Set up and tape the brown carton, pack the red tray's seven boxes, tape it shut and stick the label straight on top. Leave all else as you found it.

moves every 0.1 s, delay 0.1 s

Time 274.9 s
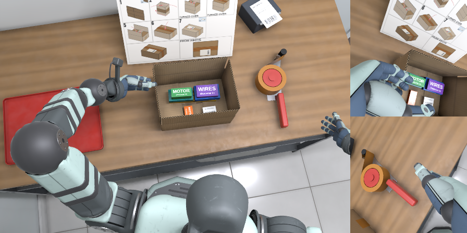C577 R612753303419536546553578533024t546587562i522620582m504627589r485621582e639718206 L484731325593536505533422446045t527482605i518423605m503427606r489430603e443642263

Lt499442461i503476485m500459480r497462484
Lt488461472i502489491
Lt491483487i501494494m500491492r499491493
Lt494495497i501495494m500497496r499494493
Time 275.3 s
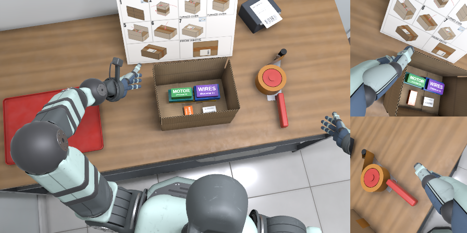C577 R612753303419536546553578533024t546587562i522620582m504627589r485621582e639718206 L484731325593536504533422446026t554418566i522385587m503374589r486385588e443642263

Lt496499501r499495495 B499500501
Lt496498500i500498498 B495497510
Lt498499500 B487492526
B479486543
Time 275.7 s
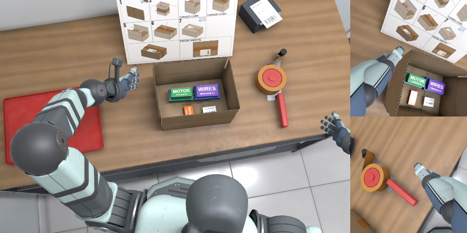C577 R611753303418536545553578534024t546587562i522620582m504627589r485621582e639718206 L483732325593536505533422447025t547413563i523380581m503372585r485378582e442642261

Lt501500500 B473482556
B470480563
B470481562
Lt499500500 B473483554
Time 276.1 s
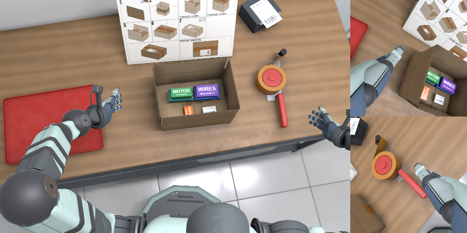C577 R603753306413536534548578541024t546587562i522620582m504627589r485621582e643719214 L472731310592536517540422451025t547413563i522379581m503371585r485378582e441642238

Lt499499500 B480487542
B489492525
Lt501500500
Lt501500500
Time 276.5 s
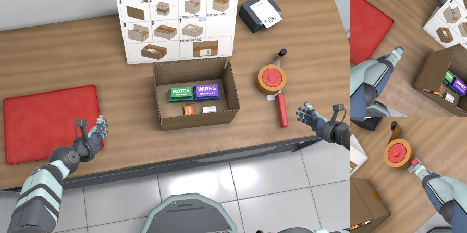C577 R593753306409536521541578547024t546587562i522620582m504627588r485621582e646718222 L463731291588536531547423458025t547413563i522379581m503371585r485378582e442642220

Lt499500500
hold
Lt499500500
hold
